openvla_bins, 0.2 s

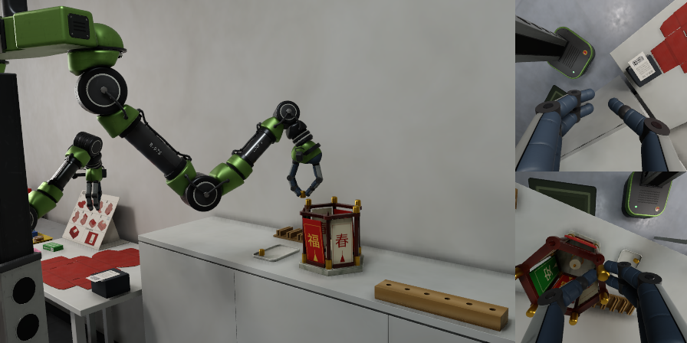R 139 59 1469, -6 99 16, -96 -10 27, 8, tips 0 -13 145, 12 13 147, -12 12 146. L -590 124 1772, 2 100 5, -6 -5 100, 19, tips 0 19 145, 12 -18 147, -12 -18 146. Base. Camera 509, -3 -99 -14

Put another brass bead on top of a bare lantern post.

129 141 129 127 126 129 0 128 128 128 128 128 128 128 128 128 128 128 128 128 128 128 39 128 128 128 128 128 128 128 128 128 128 128 128
